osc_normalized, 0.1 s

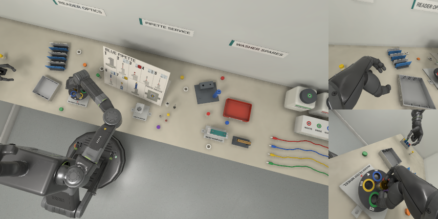R 488 55 65, 0 -1 -100, -25 97 -1, 20, tips 17 23 107, 17 72 108, 7 44 74, -10 40 66, -22 40 59. L 458 441 142, 14 -66 -74, -98 -20 0, 46, tips 15 -16 124, 23 -77 125, 6 -77 125, -10 -40 66, -21 -39 59. Base. Camera 274 -586 1357, 18 4 -98, 26 -97 0

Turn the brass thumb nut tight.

[-0.002, 0.002, 0.001, 0.004, 0.007, 0.275, 0.58, 0.000, 0.000, 0.000, 0.000, 0.000, 0.000, 0.000, 0.000, 0.000, 0.000, 0.000, 0.000, 0.000, 0.000, 0.000, 0.000, 0.000, 0.000, 0.000, 0.000, 0.000, 0.05, 0.000, 0.000, 0.000, 0.000, 0.000, 0.000, 0.000, 0.000, 0.000, 0.000, 0.000, 0.000, 0.000, 0.000, 0.000, 0.000, 0.000, 0.000]
